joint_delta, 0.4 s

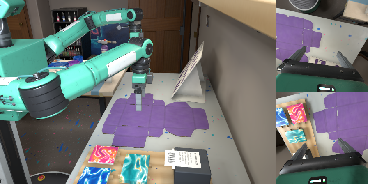R joints 101 24 -88 82 -81 98 -121, 649 -87 199, 0 0 -100, 0 100 0, 110. L joints 129 61 -115 97 109 -98 33, 562 407 258, 0 0 -100, 0 100 0, 110. Torso joints 575. Base. Camera 748 -880 598, -12 90 -41, 99 13 -2

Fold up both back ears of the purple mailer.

R490494499491495488497460 L476484501492496526504460 B500500500
